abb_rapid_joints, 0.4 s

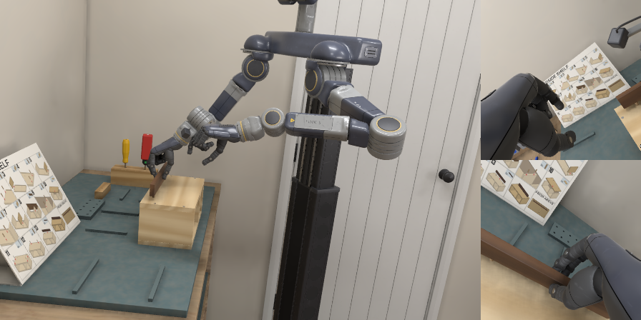R joints 30 35 -82 98 -3 -96 84, 477 -100 208, 5 3 -100, 85 -52 2, 10, tips 15 32 125, 23 57 126, 6 58 125, -10 43 56, -22 41 51. L joints 86 67 -110 123 30 -23 33, 461 161 346, 44 -25 -86, -75 44 -50, 22, tips 15 -21 124, 15 -73 125, 7 -43 74, -10 -40 66, -21 -39 59. Torso joints 824. Base. Camera 1006 1330 678, -49 -84 -25, -87 48 10
T_ROB_R: MoveAbsJ [30.3,34.7,-81.6,98.3,-3.4,-96.2,83.9], vmax, fine, tool0;
T_ROB_R: g_MoveTo 9.9;
T_ROB_R: Set_thumb [14.7,32.2,124.5];
T_ROB_R: Set_index [23.4,56.6,126.0];
T_ROB_R: Set_middle [5.7,57.5,125.0];
T_ROB_R: Set_ring [-9.9,43.0,55.8];
T_ROB_R: Set_little [-21.7,41.4,51.2];
T_ROB_L: MoveAbsJ [85.6,67.3,-110.1,123.2,30.1,-22.9,32.8], vmax, fine, tool0;
T_ROB_L: g_MoveTo 22.1;
T_ROB_L: Set_thumb [15.0,-20.8,124.3];
T_ROB_L: Set_index [15.0,-72.6,125.2];
T_ROB_L: Set_middle [6.5,-43.3,74.2];
T_ROB_L: Set_ring [-9.8,-40.2,66.1];
T_ROB_L: Set_little [-21.3,-39.0,59.5];
Set_torso [823.8];
Set_base [0.0,0.0,0.0];

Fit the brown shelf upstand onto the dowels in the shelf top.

T_ROB_R: MoveAbsJ [29.6,35.7,-81.7,98.2,-2.5,-97.2,84.3], vmax, fine, tool0;
T_ROB_R: g_MoveTo 16.4;
T_ROB_R: Set_thumb [14.6,27.9,124.7];
T_ROB_R: Set_index [23.2,60.4,126.2];
T_ROB_R: Set_middle [5.8,61.3,125.1];
T_ROB_R: Set_ring [-10.0,43.3,55.6];
T_ROB_R: Set_little [-21.2,41.0,51.6];
T_ROB_L: MoveAbsJ [85.8,67.2,-110.3,123.2,30.0,-22.8,32.7], vmax, fine, tool0;
T_ROB_L: g_MoveTo 22.4;
T_ROB_L: Set_thumb [15.0,-20.4,124.2];
T_ROB_L: Set_index [14.9,-72.8,125.0];
T_ROB_L: Set_middle [6.5,-43.3,74.3];
T_ROB_L: Set_little [-21.1,-39.0,59.6];
Set_torso [824.9];
